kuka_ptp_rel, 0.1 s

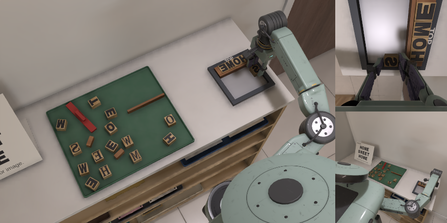R joints 93 102 -82 77 -79 100 -95, 574 -472 42, 0 0 -100, 99 -16 0, 41. Torso joints 569. Base. Camera 147 267 1226, 36 -27 -89, -61 -79 -1

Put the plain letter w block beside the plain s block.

PTP_REL {A1 0.22, A2 0.30, A3 0.38, A4 0.80, A5 0.39, A6 0.26, A7 0.71}
